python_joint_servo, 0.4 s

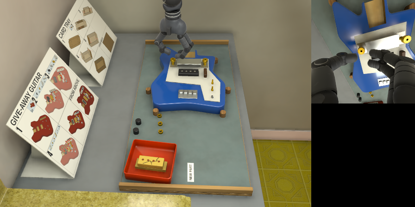R joints 120 37 -127 83 -76 26 -46, 875 -371 109, -1 0 -100, -100 5 1, 27, tips 0 -25 158, 15 24 160, -15 23 160. Torso joints 548. Base. Camera 489 762 911, 29 -68 -67, -93 -35 -5
arm.servo_j([2.090, 0.648, -2.212, 1.448, -1.324, 0.446, -0.796])
arm.gripper.move(0.027)
arm.move_thumb(0.000, -0.025, 0.158)
arm.move_index(0.015, 0.024, 0.160)
arm.move_middle(-0.015, 0.023, 0.160)
torso.move(0.548)
base.move(0.000, 0.000, 0.000)

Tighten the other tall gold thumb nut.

arm.servo_j([2.089, 0.644, -2.211, 1.443, -1.318, 0.442, -0.803])
arm.gripper.move(0.026)
arm.move_thumb(0.000, -0.025, 0.159)
arm.move_index(0.015, 0.025, 0.160)
